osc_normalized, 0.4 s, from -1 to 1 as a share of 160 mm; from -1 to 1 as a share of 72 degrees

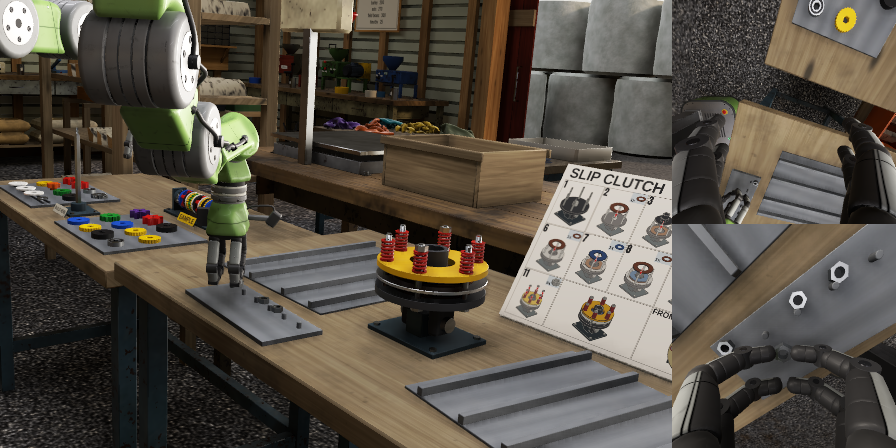R 472 12 852, 0 0 -100, -84 -55 0, 13, tips 19 -15 130, 18 14 131, -18 10 129, -18 -10 129. L 645 349 1035, 0 0 -100, 100 -3 0, 126, tips 19 74 147, 18 -74 147, -18 -74 146, -18 74 147. Base. Camera -482 -799 1250, 83 52 -22, 54 -84 6

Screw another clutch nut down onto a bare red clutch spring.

[0.124, -0.423, 0.331, 0.001, -0.001, 0.206, 1.00, 0.000, 0.000, 0.000, 0.000, 0.000, 0.000, 0.000, 0.000, 0.000, 0.000, 0.000, 0.000, 0.000, 0.000, 0.000, 0.000, 0.000, 0.000, -1.00, 0.000, 0.000, 0.000, 0.000, 0.000, 0.000, 0.000, 0.000, 0.000, 0.000, 0.000, 0.000, 0.000, 0.000, 0.000]
